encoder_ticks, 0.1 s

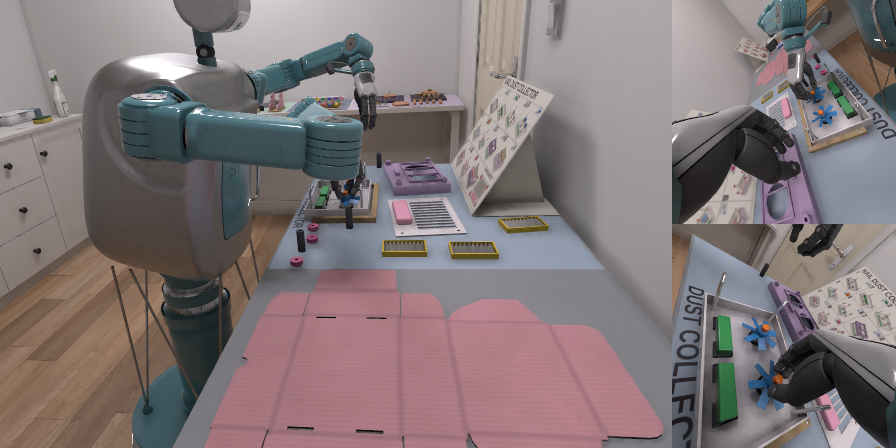R joints 98 8 -92 122 48 -78 71, 390 97 52, 0 0 -100, 70 72 0, 19, tips 15 29 125, 24 63 125, 7 64 126. L joints 87 86 -57 114 120 -77 -42, 431 335 167, 0 0 -100, -34 94 0, 22, tips 15 -28 125, 24 -66 126, 7 -66 125. Torso joints 170. Base. Camera 513 -970 418, -13 91 -39, 99 11 -6
3161,2140,999,3431,2590,1163,2858,19,15,29,125,24,63,125,7,64,126,3043,3030,1405,3347,3413,1176,1573,22,15,-28,125,24,-66,126,7,-66,125,170,0,0,2048

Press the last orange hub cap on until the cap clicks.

3161,2140,999,3431,2589,1163,2858,25,15,26,124,24,67,125,6,66,126,3043,3030,1405,3346,3413,1175,1573,23,15,-28,125,24,-66,126,7,-66,125,170,0,0,2048
